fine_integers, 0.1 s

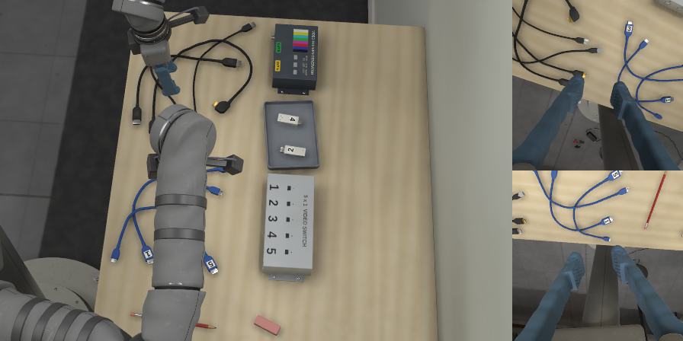R 415 -115 313, -13 12 -98, -10 -99 -11, 36. L 465 148 263, 13 -3 -99, -9 -100 2, 36. Camera 373 -754 1676, 13 42 -90, 97 -24 3
41469,-11520,31271,-30129,1405,2024,3603,46548,14835,26299,31067,-1391,2058,3556

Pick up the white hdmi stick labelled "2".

42701,-10918,31439,-29195,2266,3200,3603,51886,12961,23078,30641,-2177,3476,3556
